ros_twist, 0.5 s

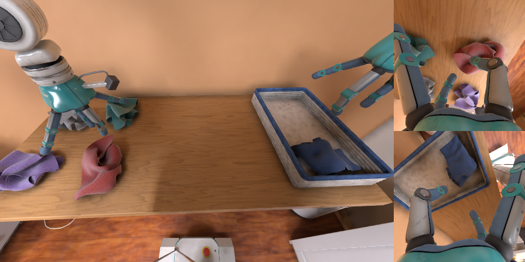R 375 -306 183, 1 0 -100, -30 95 0, 63, tips 0 -37 124, 98 0 107, 0 39 123, -98 0 107. L 398 253 102, 0 -1 -100, -55 -84 1, 36, tips 0 33 123, 98 0 107, 0 -17 123, -99 0 106. Base. Head 0 48. Camera 155 0 354, 67 0 -74, 0 -100 0

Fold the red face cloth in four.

right_twist: {linear: {x: 0.003, y: 0.010, z: 0.014}, angular: {x: 0.00, y: 0.00, z: 0.09}}
right_gripper: {position: 0.063}
right_thumb: {thumb_x: 0.000, thumb_y: 0.000, thumb_z: 0.000}
right_index: {index_x: 0.000, index_y: 0.000, index_z: 0.000}
right_middle: {middle_x: 0.000, middle_y: 0.000, middle_z: 0.000}
right_ring: {ring_x: 0.000, ring_y: 0.000, ring_z: 0.000}
left_twist: {linear: {x: 0.001, y: 0.000, z: -0.018}, angular: {x: 0.00, y: 0.02, z: 0.09}}
left_gripper: {position: 0.037}
left_thumb: {thumb_x: 0.000, thumb_y: 0.000, thumb_z: 0.000}
left_index: {index_x: 0.000, index_y: 0.000, index_z: 0.000}
left_middle: {middle_x: 0.000, middle_y: 0.000, middle_z: 0.000}
left_ring: {ring_x: 0.000, ring_y: 0.000, ring_z: 0.000}
cmd_vel: {linear: {x: 0.000, y: 0.000}, angular: {z: 0.000}}
head: {pan: 0.00, tilt: 0.00}
